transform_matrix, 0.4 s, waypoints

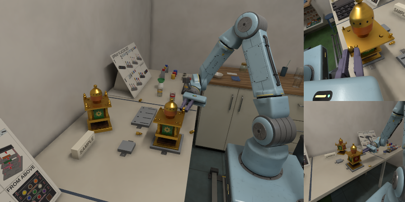R 403 -69 152, 25 91 -32, 96 -27 0, 13. Base. Camera 347 725 590, 22 -86 -46, -96 -26 3
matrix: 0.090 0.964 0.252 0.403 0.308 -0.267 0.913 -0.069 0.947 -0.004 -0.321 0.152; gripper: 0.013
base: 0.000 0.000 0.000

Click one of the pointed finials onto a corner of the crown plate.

matrix: 0.094 0.964 0.249 0.403 0.333 -0.266 0.905 -0.068 0.938 -0.002 -0.346 0.146; gripper: 0.000
base: 0.000 0.001 0.000
